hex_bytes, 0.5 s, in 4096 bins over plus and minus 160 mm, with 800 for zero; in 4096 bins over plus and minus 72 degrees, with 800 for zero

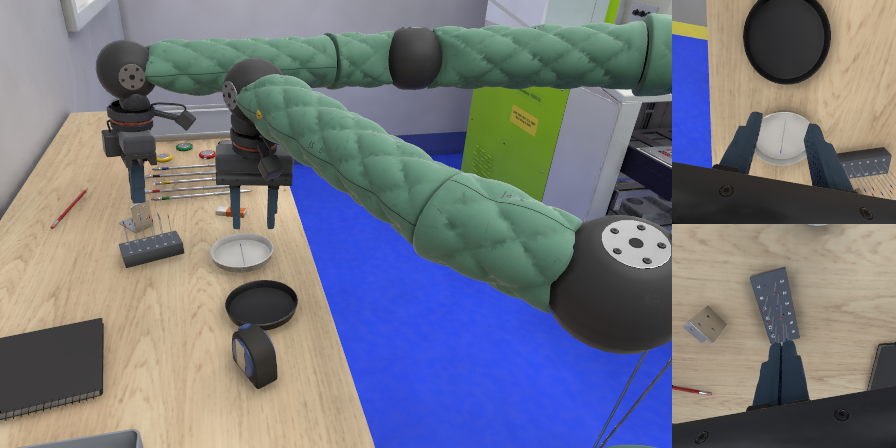R -328 413 791, -8 100 -4, 49 0 -87, 0. L -121 414 716, -7 100 3, -99 -7 -16, 42. Camera 541, 1 51 86, 100 -2 0

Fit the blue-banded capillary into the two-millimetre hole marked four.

8178018E3800800800FDA8277B485584F8257909E0
